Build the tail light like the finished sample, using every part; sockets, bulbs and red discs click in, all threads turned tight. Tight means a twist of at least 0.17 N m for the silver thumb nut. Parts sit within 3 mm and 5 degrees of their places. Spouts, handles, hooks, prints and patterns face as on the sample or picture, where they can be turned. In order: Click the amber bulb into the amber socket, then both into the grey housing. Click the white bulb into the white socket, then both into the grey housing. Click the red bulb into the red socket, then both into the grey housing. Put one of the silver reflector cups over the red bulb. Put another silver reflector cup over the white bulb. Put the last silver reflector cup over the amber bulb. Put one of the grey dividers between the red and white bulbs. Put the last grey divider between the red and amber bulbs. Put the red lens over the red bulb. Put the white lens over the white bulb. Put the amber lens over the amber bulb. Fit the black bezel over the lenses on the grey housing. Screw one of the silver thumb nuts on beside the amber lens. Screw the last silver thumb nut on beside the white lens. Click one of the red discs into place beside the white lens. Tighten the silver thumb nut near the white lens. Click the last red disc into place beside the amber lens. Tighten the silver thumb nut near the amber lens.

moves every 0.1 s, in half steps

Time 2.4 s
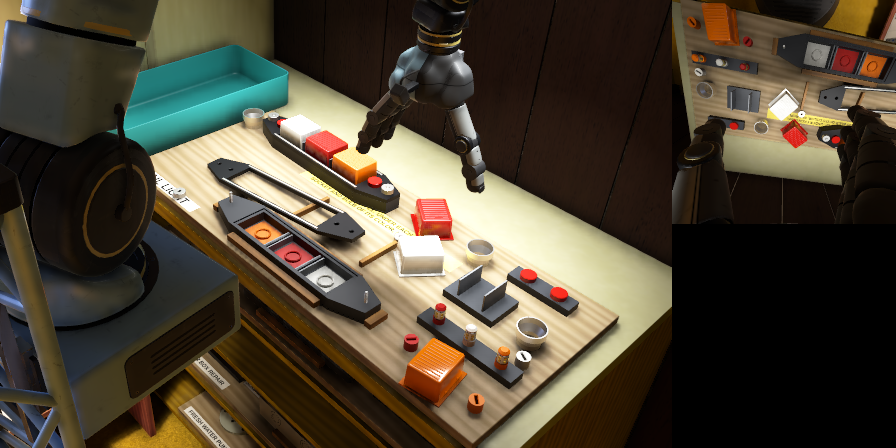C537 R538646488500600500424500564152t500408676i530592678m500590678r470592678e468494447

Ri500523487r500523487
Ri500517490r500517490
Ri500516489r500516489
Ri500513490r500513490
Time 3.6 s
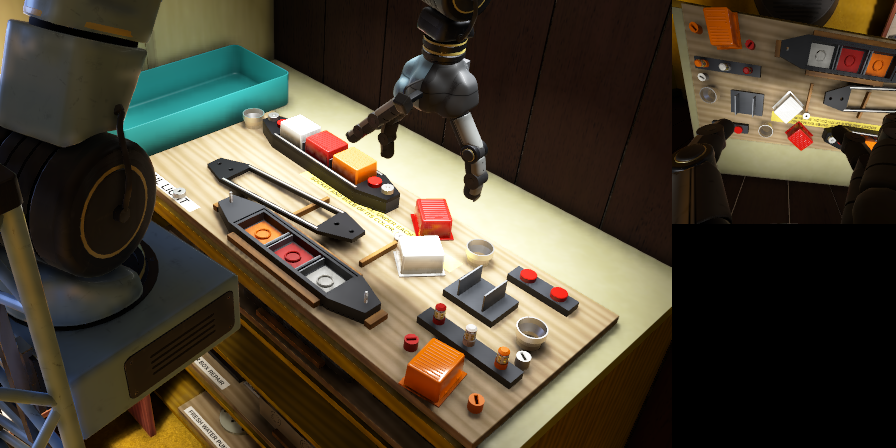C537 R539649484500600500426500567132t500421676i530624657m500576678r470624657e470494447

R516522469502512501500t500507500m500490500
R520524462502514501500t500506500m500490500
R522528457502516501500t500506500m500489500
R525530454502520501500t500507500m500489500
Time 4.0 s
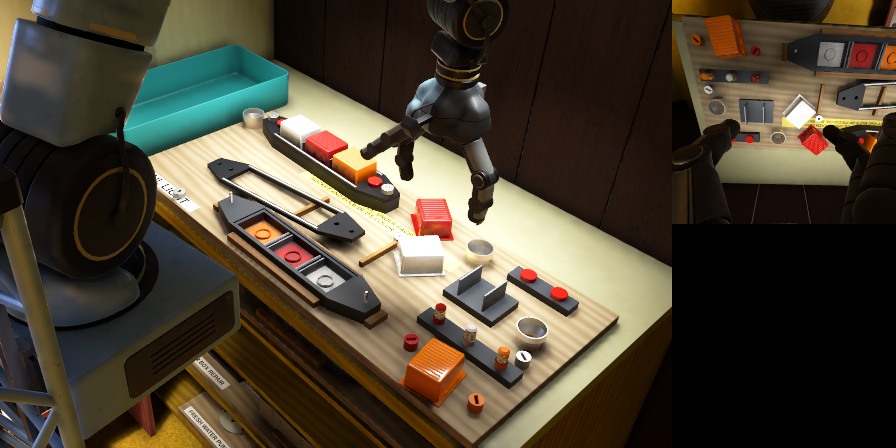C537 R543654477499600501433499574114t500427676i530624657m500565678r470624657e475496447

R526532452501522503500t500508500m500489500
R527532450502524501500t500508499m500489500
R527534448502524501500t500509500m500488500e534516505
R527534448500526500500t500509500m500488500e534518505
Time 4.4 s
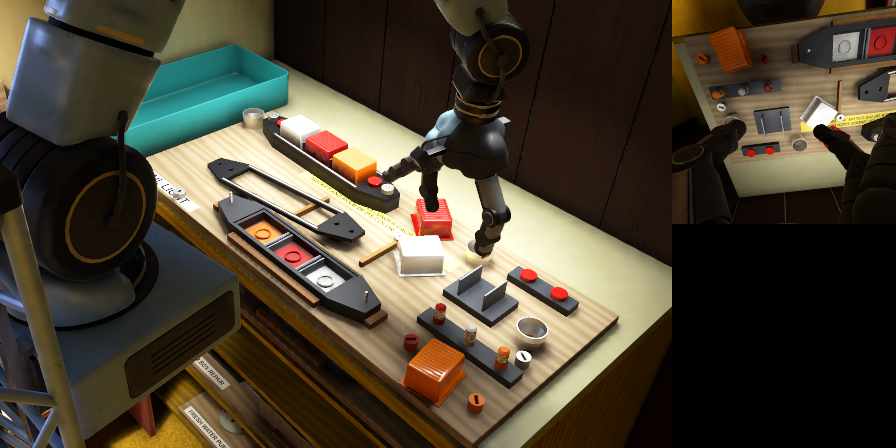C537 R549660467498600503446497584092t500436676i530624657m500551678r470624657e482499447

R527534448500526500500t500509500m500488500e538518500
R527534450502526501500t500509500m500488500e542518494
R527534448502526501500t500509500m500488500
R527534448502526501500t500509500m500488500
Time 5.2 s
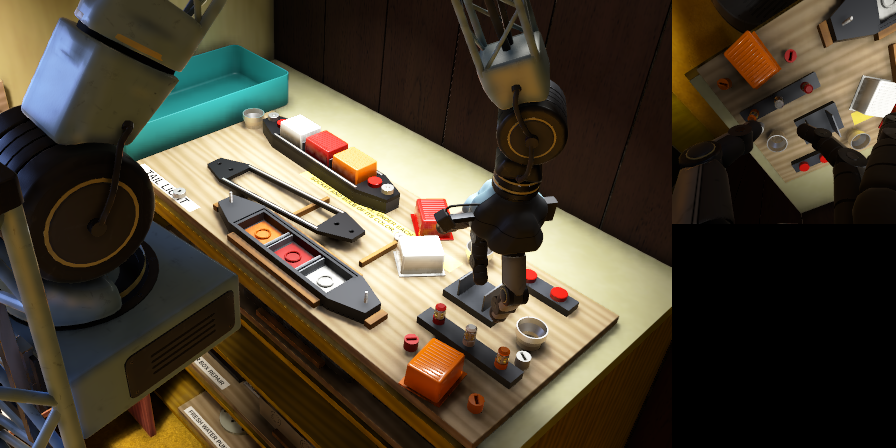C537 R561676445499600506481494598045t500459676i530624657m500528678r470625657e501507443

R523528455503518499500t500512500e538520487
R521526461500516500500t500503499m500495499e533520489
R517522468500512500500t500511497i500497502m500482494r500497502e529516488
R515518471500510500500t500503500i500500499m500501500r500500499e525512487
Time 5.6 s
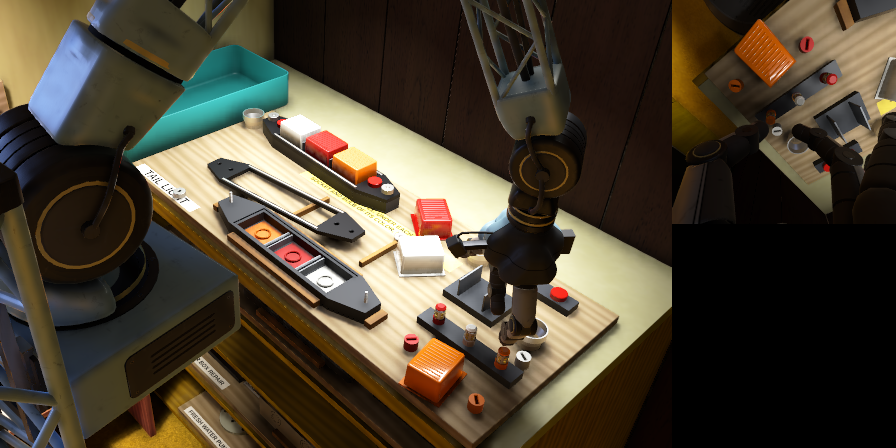C537 R565681437499600506492494599025t500469675i530623659m500517675r470623659e508511440

R512514476503508499500t500504501i500501499r500501499e520510490
R508512482500506500500t500501501e516508490
R506508489500504500500e511506493
R504504493
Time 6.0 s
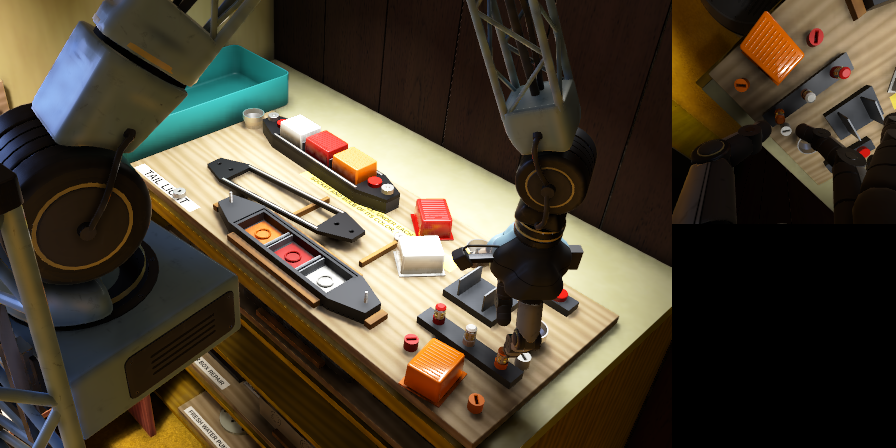C537 R567683434499600507496493600032t500471676i530625657m500526678r470625657e512513438

hold
hold
hold
R499508497
R499516496
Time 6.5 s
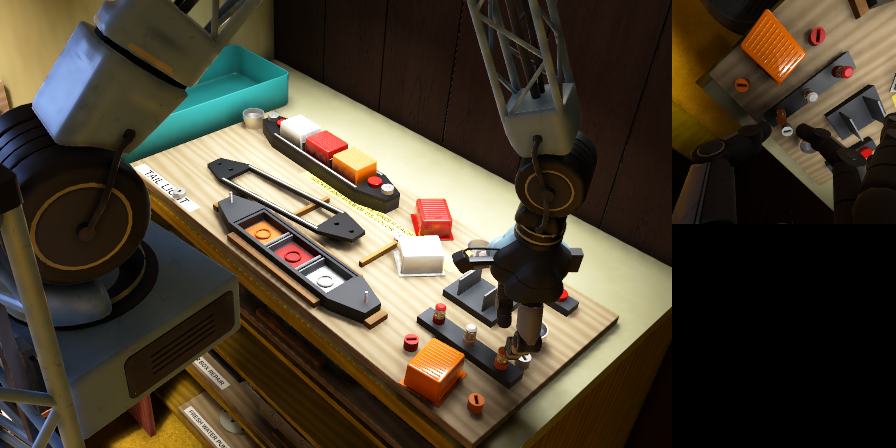C537 R567684433500600507496493600032t500471676i530625657m500526678r470625657e513513438

R499526496
R500532500t500502500m500499500
R500532500t500505500m500496500
R502524501
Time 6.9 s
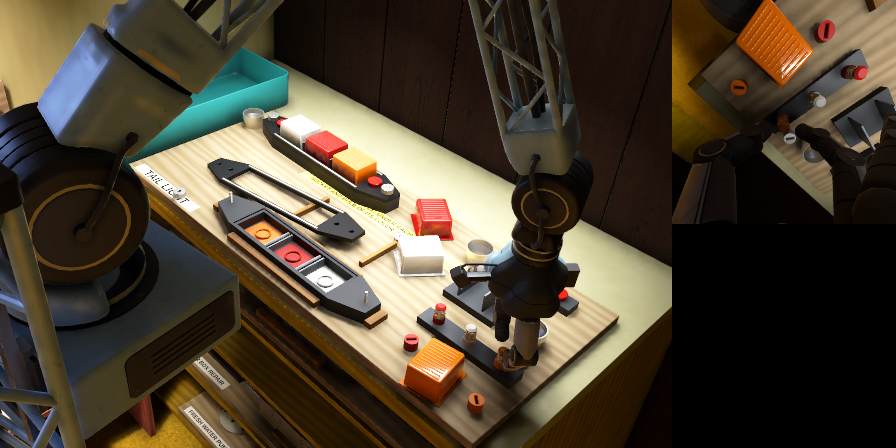C537 R567690433499600507496493600028t500473676i530625657m500524678r470625657e517517437

R500516500t500505500m500496500
R498510499t500505500m500496500
R500506500t500505500m500496500
Rt500505500m500496500
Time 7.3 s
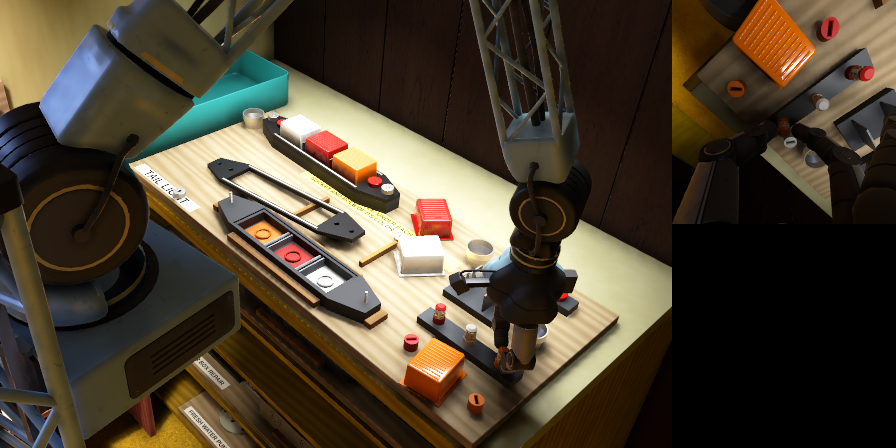C537 R567693433499600507496493600018t500479676i530625657m500520678r470625657e519518437

R500500500t500505500m500496500
Rt500505500m500496500
Rt500501500m500500501
R500500500t500510495i500497503m500483493r500497503
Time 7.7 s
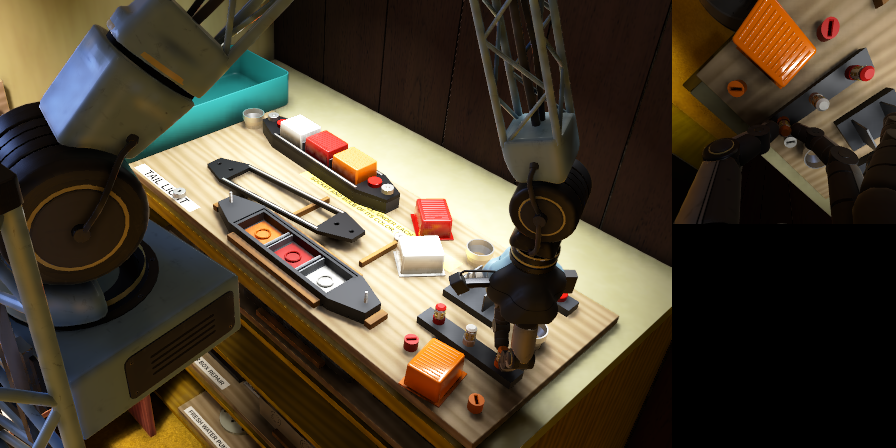C537 R567692433500600507496493600013t500482676i530625657m500519679r470625657e519518436

R500498500t500521490i500493506m500467483r500493506
R500486500t500528484i500493506m500457473r500493506
R497472497501504498500t500527485i500492506m500458474r500492506
R487464483500522500500t500528486i500492506r500492506e470474503
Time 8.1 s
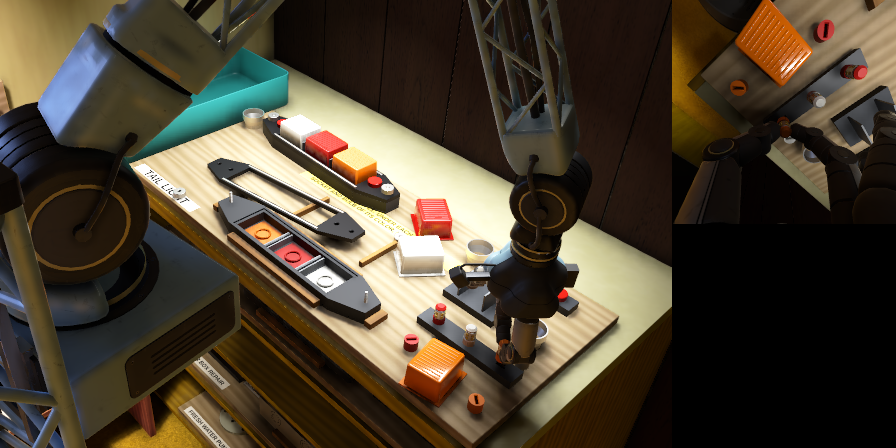C537 R566689433500600507499493600008t500484674i530616664m500516677r470616664e517516436

R476466465500544500500t500527486i500492506r500492506e467472504
R467472454500562500500i500492505m500457474r500492505
R462480448500572500500i500492505r500492505
R464484449499568502500i500492505r500492505
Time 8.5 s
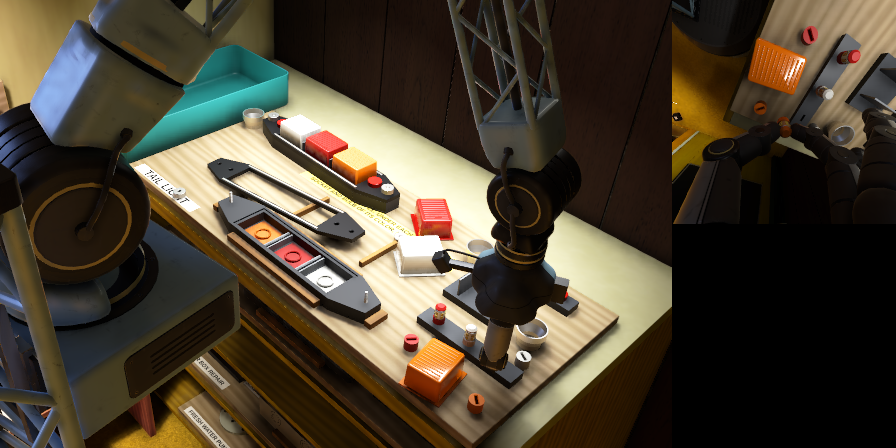C537 R560683423503600506543493590008t500484674i530606671m500516677r470606671e511510435

R468488454499556502500i500492505r500492505
R475490467500538500500
R481494475500524500500
hold
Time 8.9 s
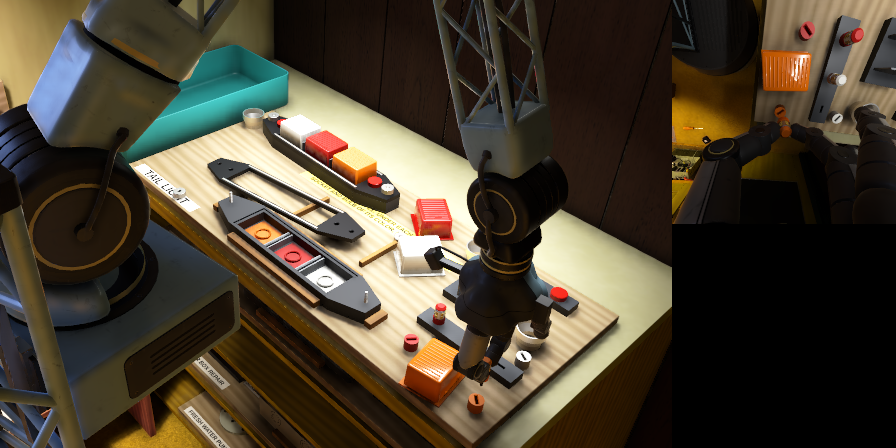C537 R555682416505600506564493576008t500484674i530600675m500516677r470600675e509507432

hold
hold
hold
R499508496504506499500e511502485
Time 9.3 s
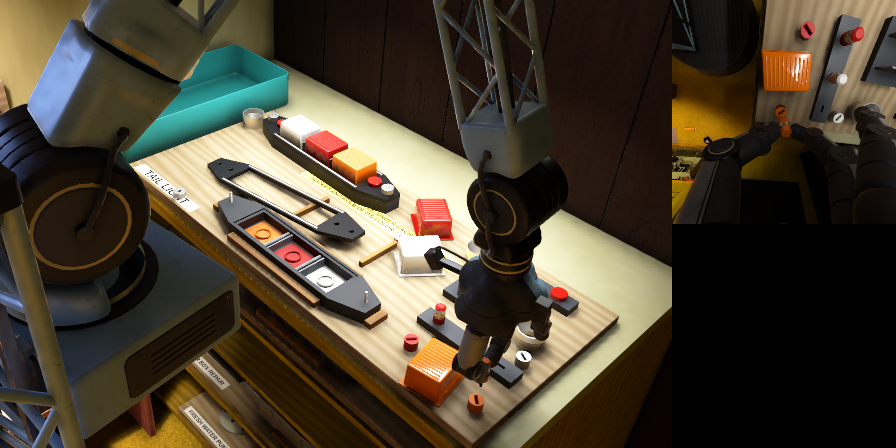C537 R555682416505600506564493576008t500484674i530599675m500516677r470599675e508507433

R498516493507508498500e523504461
R499526491507506498500e532510460
R499530496
R499530502
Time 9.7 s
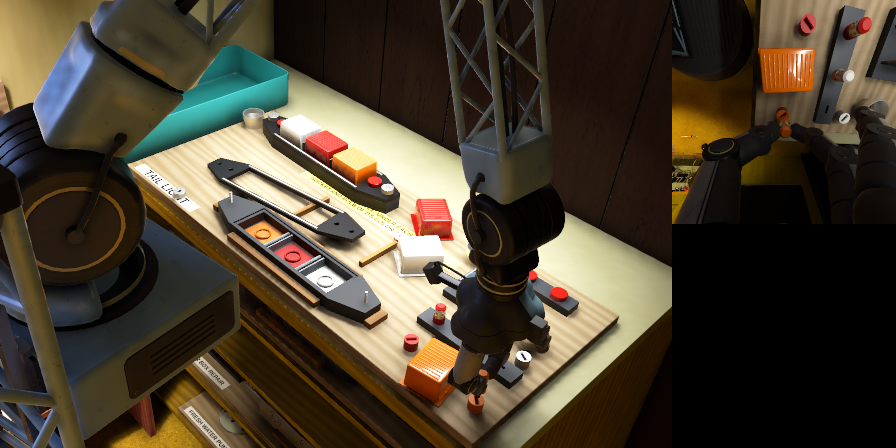C537 R555686415506599509567489573008t500484674i530599675m500516677r470599675e514509426

R499526502
R500520500
R500520500
R500520500
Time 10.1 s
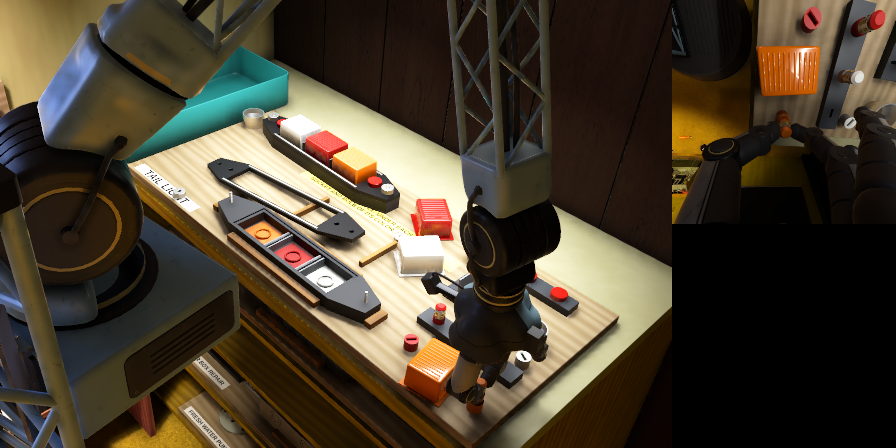C537 R555691415506599509567489573008t500485674i530599675m500516677r470599675e518512424

R500522500
R500522500
R500518500
R502520501
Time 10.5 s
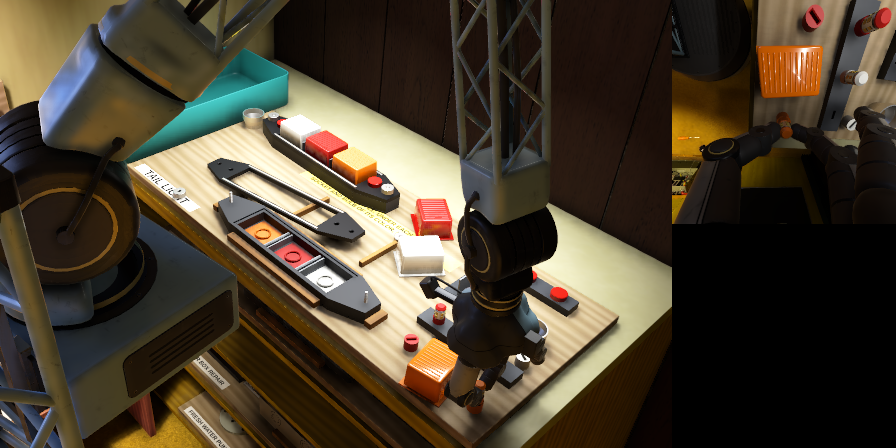C537 R555693415506599509567489573008t500485674i530599675m500517677r470599675e520513422

Ri500500499m500457475r500500499
hold
Ri500499500r500499500
R502516501i500496502r500496502
R502508501
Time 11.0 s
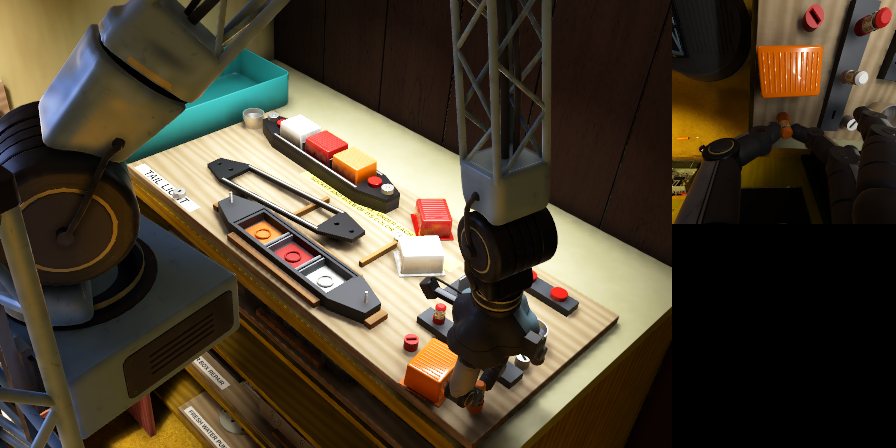C537 R555693415506599510567489573008t500486673i530598675m500517676r470598675e520513421

R502500501
R502494501
R499484502
R493464508500498500500
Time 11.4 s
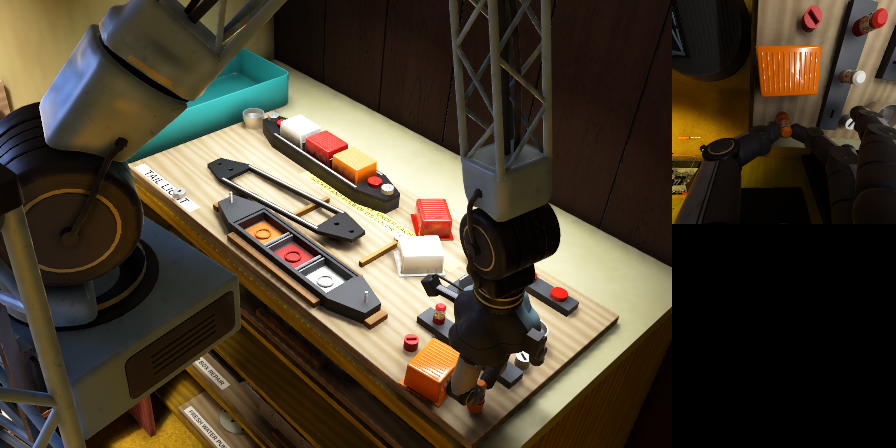C537 R555692415506599509567489573008t500485674i530595676m500516677r470595676e518512423

R481448521500494500500
R460440546500488500500
R441444572498484499500e411454547
R427460590498480499500e415462548
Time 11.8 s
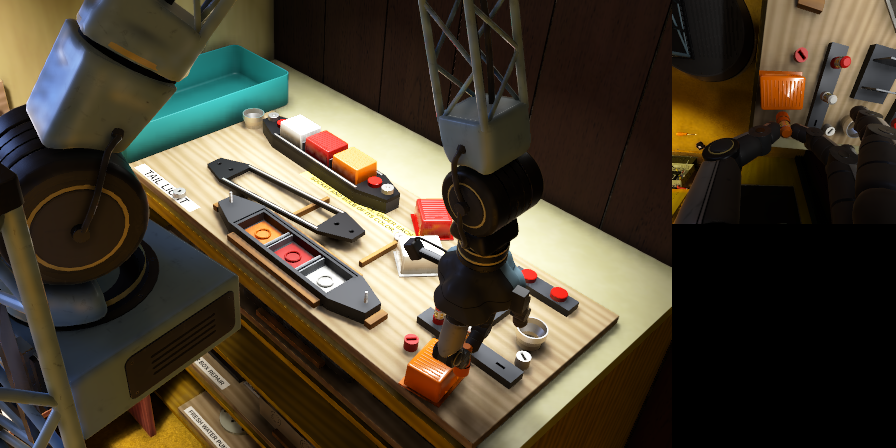C537 R548680424506599510561489578008t500485674i530595676m500516677r470595677e504503429

R415480601499478502500e430474543
R413492602499478502500e442482538
R414496605500476500500e446486537
R414498605500474500500e447490540
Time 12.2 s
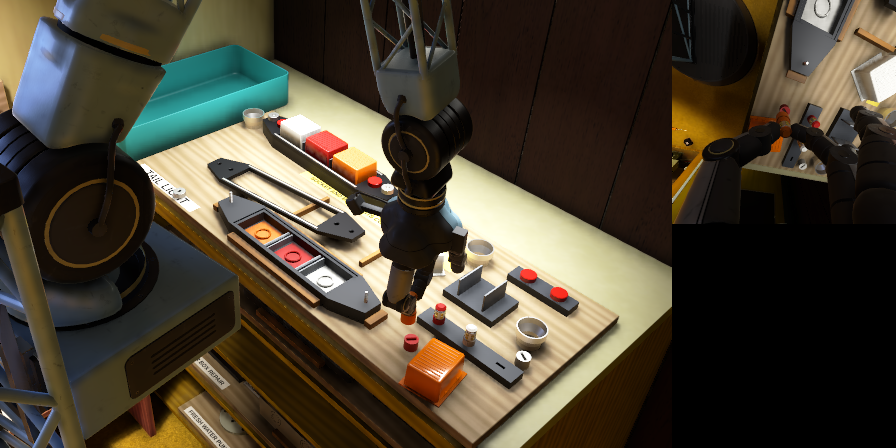C537 R530677445504599510548489587008t500485674i530595676m500516677r470595677e490498438

R412502604501474503500e449496542
R414504605501474503500e451500543
R414508605502474501500e454504546
R414510605502474501500
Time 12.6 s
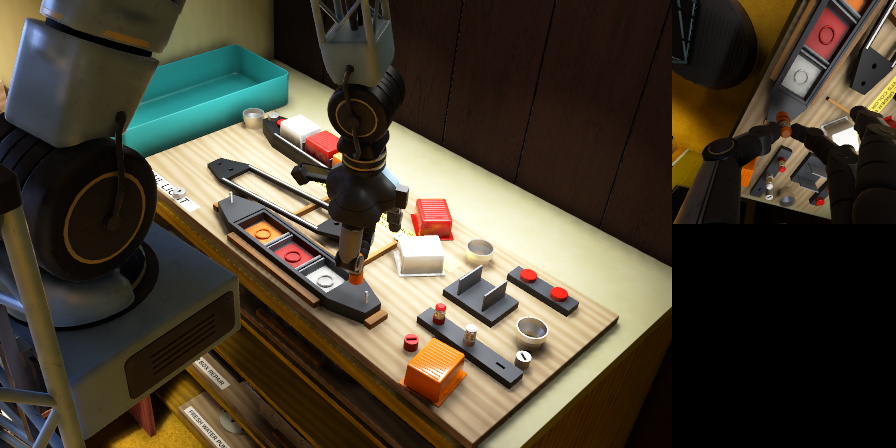C537 R512678467502599510531490595008t500485674i530595676m500516677r470595677e479498448

R415512603502474501500
R417510602502476501500
R418510600500476500500e453514548
R418512600500478500500e459516542
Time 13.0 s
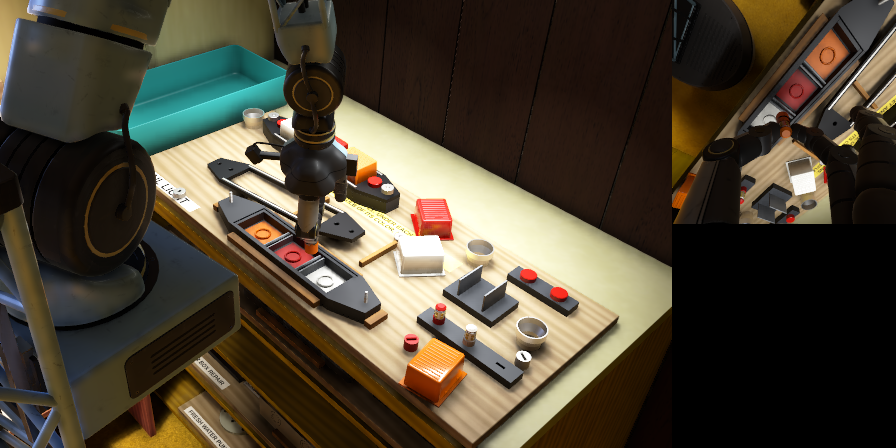C537 R494680487500599510513490599008t500485674i530595676m500516677r470595677e468500459

R420512600502480501500e464516539
R427510590502484501500e461516538
R438506575502488501500e457514535
R456504551501492503500e465512524
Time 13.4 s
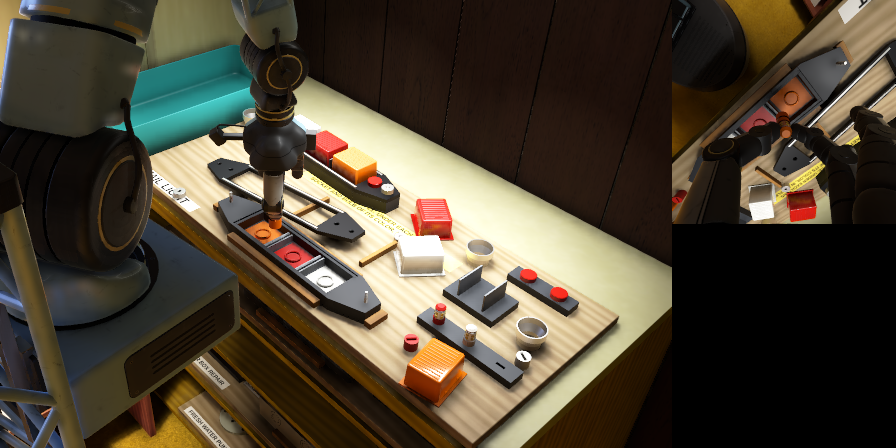C537 R479682506499599510501490599008t500485674i530595676m500516677r470595677e458504468

R473504531501494503500e481508515
R489502513e494504504
R496500505e503500499
R500498500e505498497
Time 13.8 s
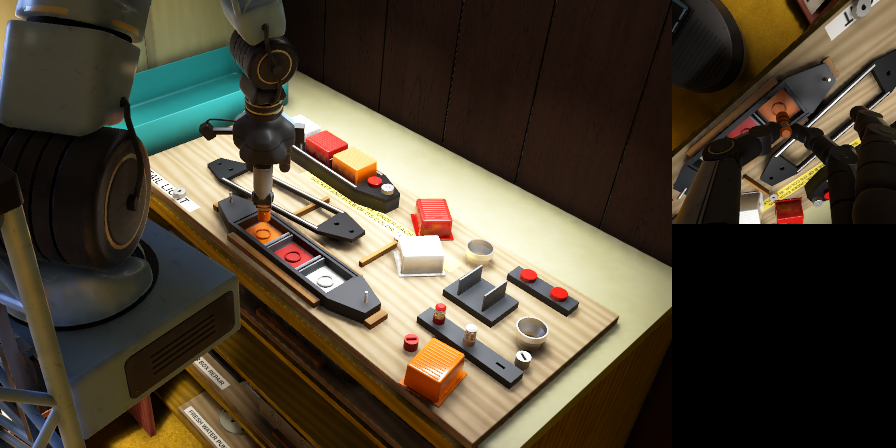C537 R475683510498599510499490599008t500485674i530595676m500516677r470595677e455505470

Re504498499
hold
hold
R497506497501500498500
